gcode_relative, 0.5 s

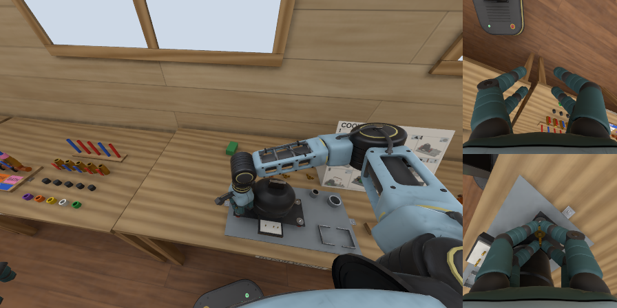R 372 -126 80, -1 0 -100, 96 26 -1, 0, tips 19 -8 130, 19 6 131, -19 8 131, -19 -6 131. L 268 408 251, 0 0 -100, 0 100 0, 40, tips 18 28 131, 19 -28 131, -19 -28 131, -19 28 131. Base. Camera 130 -21 625, 67 -20 -72, -28 -96 0

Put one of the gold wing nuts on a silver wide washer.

T1 G91 G1 X0.3 Y2.0 Z-3.7
T2 G91 G1 X0.0 Y0.0 Z0.0 A0.0 B0.0 C0.0 S40.3
